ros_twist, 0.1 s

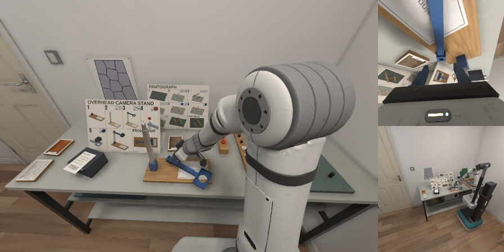R 472 239 87, 33 57 -76, -87 49 -1, 63. Base. Head 2 38. Camera 10 153 632, 79 3 -62, 4 -100 0

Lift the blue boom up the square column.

twist: {linear: {x: 0.018, y: 0.041, z: -0.071}, angular: {x: 0.00, y: 0.09, z: -0.09}}
gripper: {position: 0.063}
cmd_vel: {linear: {x: 0.000, y: 0.000}, angular: {z: 0.00}}
head: {pan: 0.00, tilt: 0.00}
